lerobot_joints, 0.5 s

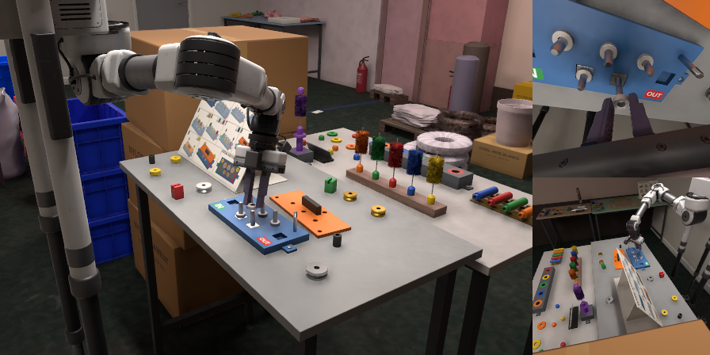R joints 84 101 -109 131 -88 88 16, 502 -170 77, -30 -17 -94, 50 -87 0, 22. Torso joints 680. Base. Camera -27 -1035 550, 50 78 -38, 84 -55 0
{"j1.pos": 83.6, "j2.pos": 101.3, "j3.pos": -108.7, "j4.pos": 131.2, "j5.pos": -88.0, "j6.pos": 88.0, "j7.pos": 15.6, "grip.pos": 20, "t1.pos": 680.0, "forward.pos": 0.0, "left.pos": 0.0, "turn_left.pos": 0.0}

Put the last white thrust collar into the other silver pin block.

{"j1.pos": 82.1, "j2.pos": 98.7, "j3.pos": -113.2, "j4.pos": 129.8, "j5.pos": -92.4, "j6.pos": 86.0, "j7.pos": 16.0, "grip.pos": 0, "t1.pos": 679.9, "forward.pos": 0.0, "left.pos": 0.0, "turn_left.pos": 0.0}
